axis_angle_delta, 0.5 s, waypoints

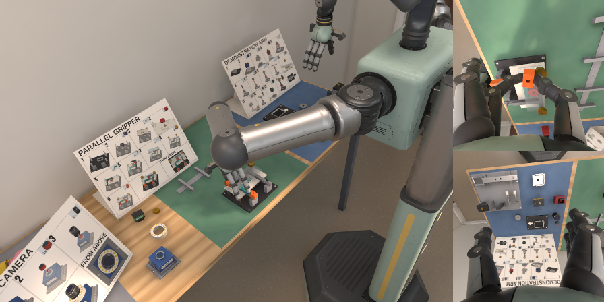R 447 -187 343, 0 0 -100, 0 100 0, 126, tips 0 -75 145, 23 74 147, 0 74 147, -23 74 147. L 437 382 104, -1 0 -100, 98 -20 -1, 11, tips 0 15 143, 23 -83 143, 0 -13 146, -23 -83 143. Base. Camera -268 995 1098, 56 -49 -67, -71 -69 -9

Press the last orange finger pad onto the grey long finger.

right position: 0.0 0.0 0.0; rotation: 0.95 -0.30 -0.11 0.1; index: 0.0 0.0 0.0; middle: 0.0 0.0 0.0; ring: 0.0 0.0 0.0
left position: -3.4 -5.9 -0.3; rotation: 0.01 0.00 1.00 51.7; gripper: 0.0; thumb: 0.0 -2.9 -1.7; index: 0.0 0.1 0.1; middle: 0.0 4.4 -3.2; ring: 0.0 0.1 0.1
base: 0.0 0.0 0.0
